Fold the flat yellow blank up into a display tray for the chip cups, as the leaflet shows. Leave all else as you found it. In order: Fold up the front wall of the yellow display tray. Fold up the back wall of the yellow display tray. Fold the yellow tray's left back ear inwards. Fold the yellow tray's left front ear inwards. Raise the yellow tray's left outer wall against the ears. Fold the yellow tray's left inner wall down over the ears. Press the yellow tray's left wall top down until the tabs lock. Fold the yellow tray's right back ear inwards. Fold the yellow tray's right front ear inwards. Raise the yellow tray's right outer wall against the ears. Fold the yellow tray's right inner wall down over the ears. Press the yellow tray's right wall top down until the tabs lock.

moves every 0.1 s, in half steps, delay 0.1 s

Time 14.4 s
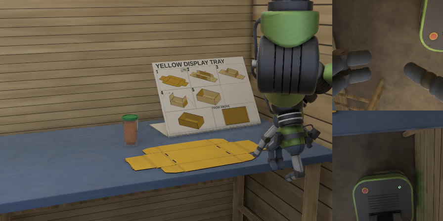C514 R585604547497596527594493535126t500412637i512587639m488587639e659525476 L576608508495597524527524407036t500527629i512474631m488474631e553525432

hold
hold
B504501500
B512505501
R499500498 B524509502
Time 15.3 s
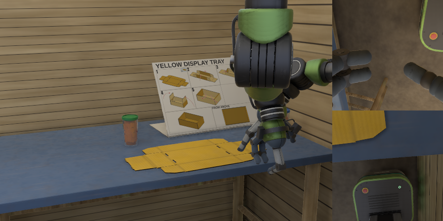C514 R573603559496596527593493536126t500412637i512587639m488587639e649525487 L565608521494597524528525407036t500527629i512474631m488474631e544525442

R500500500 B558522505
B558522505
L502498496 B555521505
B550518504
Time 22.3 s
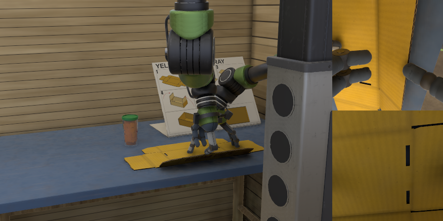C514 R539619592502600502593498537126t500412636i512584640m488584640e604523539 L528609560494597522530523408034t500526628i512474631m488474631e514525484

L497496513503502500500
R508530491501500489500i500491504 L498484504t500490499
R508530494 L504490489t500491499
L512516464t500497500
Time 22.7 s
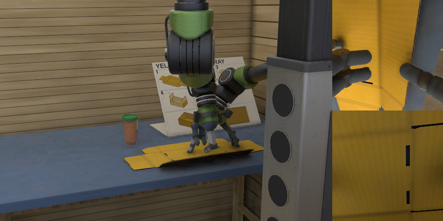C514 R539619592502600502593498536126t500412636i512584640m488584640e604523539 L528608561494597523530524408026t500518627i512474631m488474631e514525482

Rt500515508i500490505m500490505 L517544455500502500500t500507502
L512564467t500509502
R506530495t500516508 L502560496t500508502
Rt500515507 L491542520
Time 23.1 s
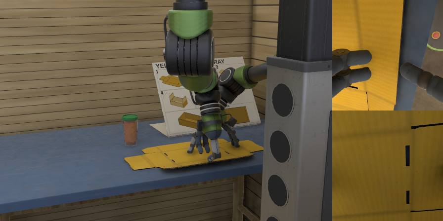C514 R539619592502600502593498537126t500412637i512583641m488583640e604523539 L531616555494597524529524407034t500525629i512474631m488474631e514525480

Rt500513507i500492504m500492504 L485518535
Rt500511506i500493503m500493503 L483500540
L484488537502496496500
Rt500510506i500493503 L483482527505490488500
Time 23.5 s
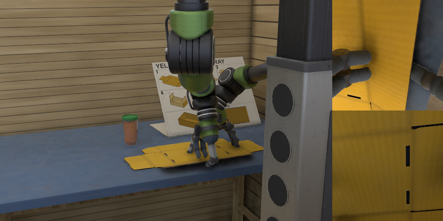C514 R539619592502600502593498537126t500411636i512584640m488584640e604523539 L529618559494597524529524407037t500528630i512474631m488474631e515525485

Rt500511506 L484476518509486482500
Rt500512507 L486476511511482478500t500498499
L483476511509482477500t500497499
L479478512510482474500t500497498
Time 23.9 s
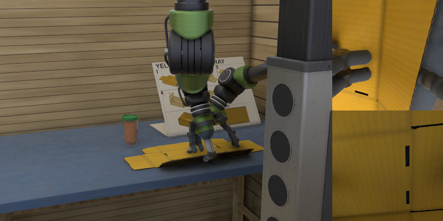C514 R539619592502600502593498537126t500411636i512583640m488583640e604523539 L527614562501596528539525411038t500529630i512474631m488474631e514525483

L473478514510482474500t500496498
Rt500511505i500494503m500494503 L471478516510484474500
Rt500510505m500495503 L470482517508484475500t500494498
Rt500509505i500495503 L468486518507484474500t500494497
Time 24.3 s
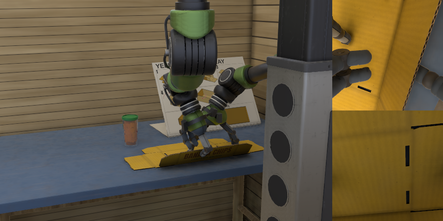C514 R539619592502600502593498537126t500411636i512583640m488584640e604523539 L523611564512593534551524417039t500530631i512474631m488474631e515525480

Rt500512507i500493504m500492504 L468488521507484474500t500493497
Rt500515507i500490504m500490504 L468490521507486474500t500493497
Rt500514507i500491504m500491504 L468494521505486475500
Rt500512506i500492503m500492503 L467498522505488475500t500494498
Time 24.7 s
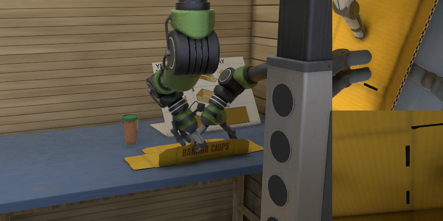C514 R539619592502600502593498537126t500412636i512583640m488583640e604523539 L518609567524589540562518424036t500528629i512474631m488474631e515525482

Rt500514507i500491504m500491504 L465502524505488475500
Rt500516508i500489505m500489505 L466504525504488473500
Rt500519509i500487506m500487506 L467508522504490473500
L464510522503490475500
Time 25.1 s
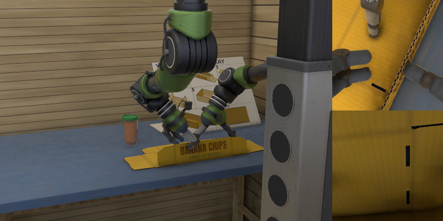C514 R539619592502600502593498537126t500412636i512583640m488583640e604523539 L514609570532584544569511428035t500526629i512474631m488474631e513525485

L465516524503492479500
L466524531501494486500
Rt500517509i500488505m500488505 L474524532501498492500t500498500
Ri500489505m500489505 L483518524
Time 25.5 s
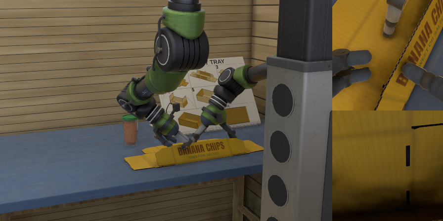C514 R539619592502600502593497537126t500412636i512583641m488583640e604523539 L509611574540579547572504431034t500526628i512474631m488474631e509524493

Rt500516508
Rt500515507i500491504m500491504
Rt500513506i500492503m500492503 L502486496
Rt500511506i500493503m500493503 L511444473t500494500
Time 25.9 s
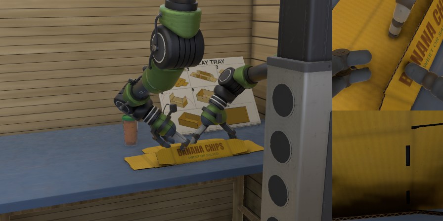C514 R539619592502600502593498537126t500412636i512583641m488583640e604523540 L508611575541579546572502431038t500529629i512474631m488474631e507523497

R508530494508500491500 L512418461495486497500
R508530491520500496500t500517508i500489505m500489505 L505422468480462488500
R510530490530498502500t500519509i500487506m500487506 L490444490466438481500
R510530490537498504500 L475464513457426476500t500503500
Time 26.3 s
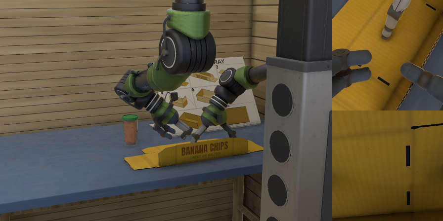C514 R539618592499600509593497537126t500413637i512581641m488584640e607524536 L508599570537581546583494445032t500523629i512474631m488474631e513525485

R510532490537498504500 L465476526454420473500
R511534488538498505500t500517508i500492503m500487506 L458482537454418473500t500504500
R512534490538498505500t500515507i500495502m500488505 L456486541454418473500
R512536490538498505500t500512507i500500499m500492504 L460490543454418473500
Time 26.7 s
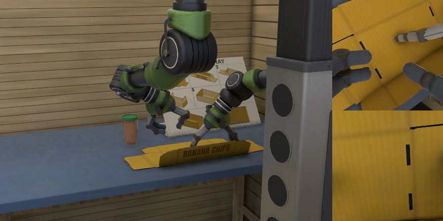C514 R539618591492596527593497536126t500414637i512575644m488585639e612525529 L503596574530586540595474486035t500527629i512474631m488474631e513525485

R512536490538496505500t500508505i500505498m500494503 L467494548454418476500
R512538490538496505500t500505504i500508497m500496503 L476500556452418482500
R514538491531498503500t500503502i500507497m500497502 L486504568451416488500
R513538494519498498500t500502501i500506497m500498501 L497512578450416492500
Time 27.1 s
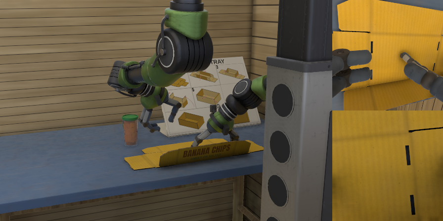C514 R539618591485587546593497536126t500414638i512579642m488587638e618525523 L497595582525593529586465538036t500528629i512474631m488474631e511524488

Rt500501501 L506520583451416494500
L513528585452416495500
R511538494501498492500t500505503i500499500m500495503 L519538580452420501500
Rt500509505i500496502m500492505 L525548575451424509500
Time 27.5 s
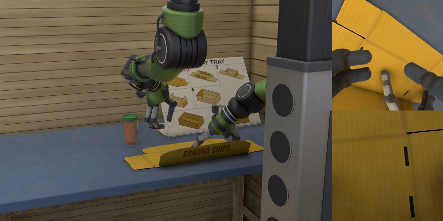C514 R539618591483584551593497536126t500412637i512583640m488588637e620525521 L498600596518598508550484585036t500528629i512474631m488474631e508523499

L529556564451436519500
R511536494t500509505i500497502 L533562553456450528500
L533564543460464536500
Rt500506503i500501499m500493504 L529558533467474535500
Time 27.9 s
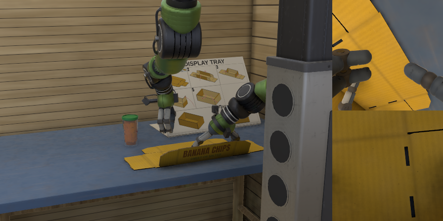C514 R539618591483584551593497536126t500413638i512580642m488588637e620525521 L503610605505599485520514597036t500528629i512474631m488474631e509517518

Rt500505502i500503498m500494503 L519536520479486525500
Rt500503502i500504498m500495503
Rt500505503i500502499m500494503 L501506502
Rt500510506i500497502m500491505
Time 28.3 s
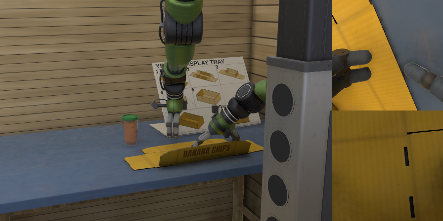C514 R539618591483584551593497536126t500412637i512583641m488588637e620525521 L506614607496597476512524596036t500528629i512474631m488474631e511512530

Rt500515508i500492504m500487507
Rt500514507i500493503m500488506
Rt500512506i500497501m500489506 L499512498
Rt500509505i500502499m500491505 L501524494
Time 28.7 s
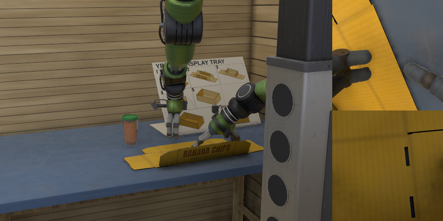C514 R539618591483584551593497536126t500413638i512576644m488589637e620525521 L506614607495597476512524596036t500528629i512474631m488474631e511512530

Rt500506503i500505497m500493504 L502530493
Rt500504502i500506497m500494503 L504526492
R510536497t500503502i500506497m500495503 L505518488
R509536498t500505503i500502499m500494504 L507510484
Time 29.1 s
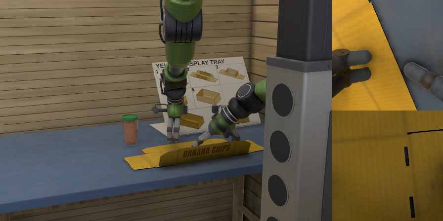C514 R539618591483584551593497536126t500412637i512581641m488588637e620525521 L506618606495597476512524596036t500528629i512474631m488474631e511511532

Rt500512507i500492504m500486508 L506504485
R506534498t500518509i500487506m500482509
Ri500489505m500483509 L499502496t500500501
Rt500514507i500496502m500485508
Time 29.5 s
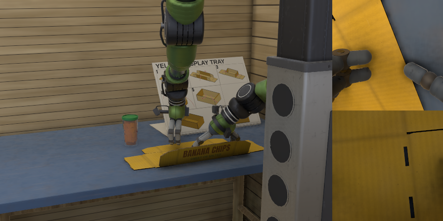C514 R539618591482584551593498536126t500412637i512574645m488588637e620525521 L507619603495597476512524596036t500527629i512474631m488474631e512513529

Rt500511506i500503500m500487508
Rt500508504i500506498m500489506
Rt500505503i500506497m500491505 L500504497
Ri500505498 L504504483
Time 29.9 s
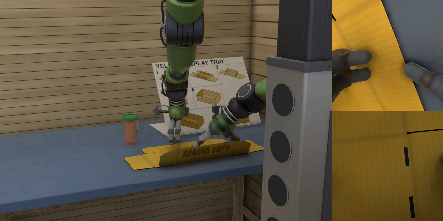C514 R539618591483585551593497536126t500412637i512576644m488588638e620525521 L507619603495597476512524596036t500527630i512474631m488474631e512513528

Rt500504503m500492505 L510504471
Ri500503499 L512504470497500500500
Rm500493504 L509506480t500496499
Rt500504502m500493504 L508504488t500492498
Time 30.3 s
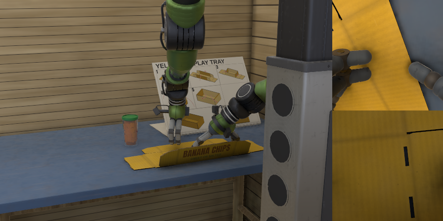C514 R539618591483585550593497536126t500412637i512580643m488588638e620525521 L507618601495597477511523597043t500534631i512474631m488474631e512515523

Rt500503502i500501499 L508498491t500490497
L508492488t500489497
L508488488t500487496
Ri500501500m500494504 L507486484t500486496
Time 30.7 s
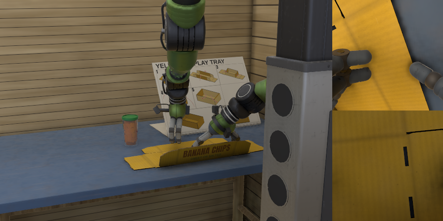C514 R540618591483585550593497536126t500411637i512581642m488588638e620525521 L508616601495597476511524596041t500532631i512474631m488474631e512516522

L506486485t500489497
L502480496t500501501
L502482493t500505502
L504482486
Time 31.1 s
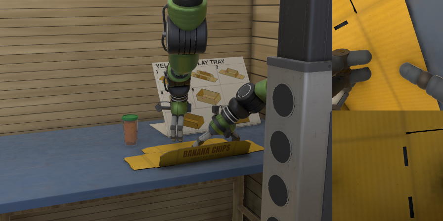C514 R540618591483584551593497536126t500411637i512582642m488588638e620525521 L509613599495597476512525596033t500524629i512474631m488474631e513518518

L508482478
L510482474
L510486474t500501500
L504492483
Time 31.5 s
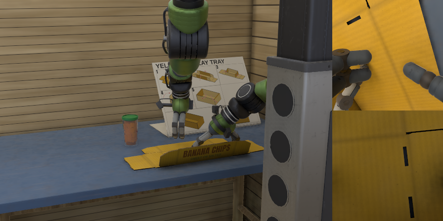C514 R540618591483584551593497536126t500411637i512582642m488588638e620525521 L511610594495597476512525596035t500527630i512474631m488474631e513520511

hold
hold
L498502501
hold
L497502503
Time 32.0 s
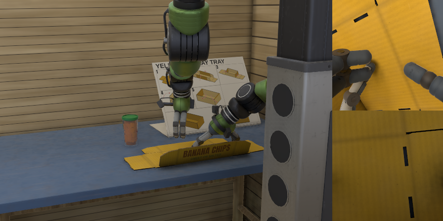C514 R540618591483585551593497536126t500411637i512582642m488588638e620525521 L511609593495597476512525596036t500527630i512474631m488474631e514521510

L491504523
L479508551
L471520575499498498500
L468536581
L477546560
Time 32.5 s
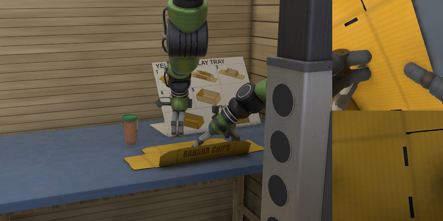C514 R540618591483584551593497536126t500411637i512582642m488588638e620525521 L509610599496597475512525596036t500527630i512474631m488474631e513518517

L487546531
L495538507
L499528496
L503518487
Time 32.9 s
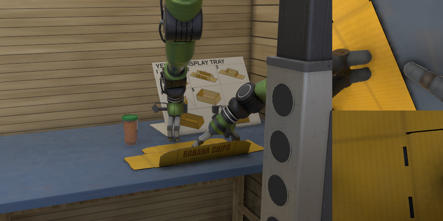C514 R540618591483585551593497536126t500411637i512582642m488588638e620525521 L506618606496597475511526596036t500527630i512474631m488474631e511510533

L506510482
L505508481500500500500
hold
hold
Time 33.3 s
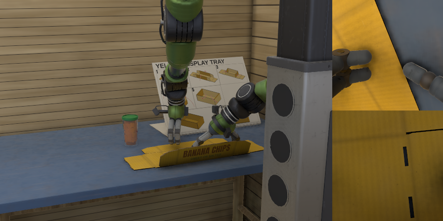C514 R540618591483584551593497536126t500411637i512582642m488588638e620525521 L507619604496597476511525596035t500526629i512474631m488474631e511511531

hold
L501506492
L504506486t500502502
L504506483
